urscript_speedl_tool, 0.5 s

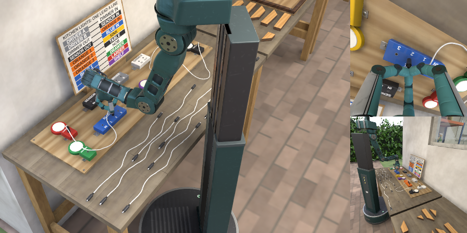R -283 1277 1298, 0 100 1, -62 1 -78, 0, tips 0 -5 137, 7 4 137, -6 4 137. Base. Camera 1346, 1 71 70, 100 -1 0

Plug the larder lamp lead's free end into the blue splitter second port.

speedl(in_tool([0.001, 0.001, 0.020, 0.00, 0.00, 0.00]), a=5)
rq_move(200)
set_thumb([0.000, 0.000, 0.000])
set_index([0.000, 0.000, 0.002])
set_middle([0.000, 0.002, 0.001])
set_base([0.000, 0.000, 0.000])
